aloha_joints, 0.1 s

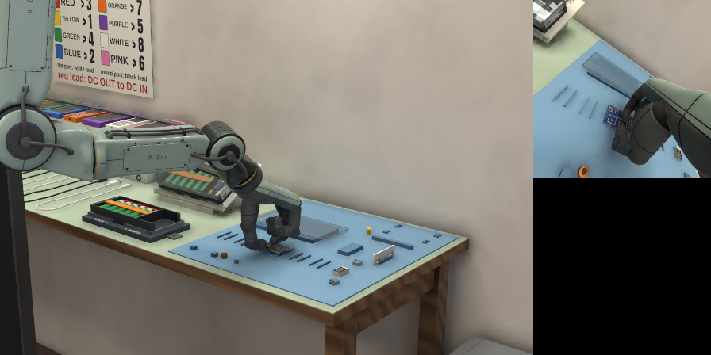R joints -42 -15 102 12 -50 -18, 335 299 7, 1 2 -100, 56 83 3, 4, tips 22 40 129, 24 73 131, 8 53 83, -13 49 74. Torso joints 800. Camera 739 -1201 596, -25 93 -28, 96 26 0
[-0.734, -0.261, 1.778, 0.203, -0.870, -0.321, 0.04, 0.022, 0.040, 0.129, 0.024, 0.073, 0.131, 0.008, 0.053, 0.083, -0.013, 0.049, 0.074, 0.800]

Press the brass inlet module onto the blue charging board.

[-0.734, -0.261, 1.778, 0.203, -0.870, -0.321, 0.04, 0.022, 0.039, 0.129, 0.024, 0.073, 0.130, 0.008, 0.053, 0.088, -0.013, 0.049, 0.079, 0.800]
